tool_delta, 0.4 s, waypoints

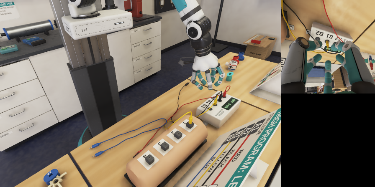R 278 415 637, 30 95 -4, 94 -29 17, 49, tips 0 -37 147, 25 -8 146, 17 24 146, -18 24 146, -25 -8 147. Base. Camera 581, -3 58 82, 100 6 0

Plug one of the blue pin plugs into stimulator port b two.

R460362485512497482501t500500501i500500500m500500500r500500500l500500500 B500500500
